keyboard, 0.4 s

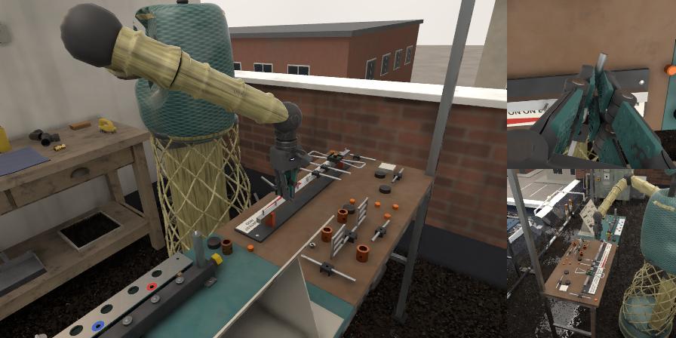R 73 480 817, -1 100 -1, -87 -1 -49, 7. Base. Camera 616, -2 44 90, 100 5 0

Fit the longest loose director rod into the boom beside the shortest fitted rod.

> d60 f5 w76 q12 x7
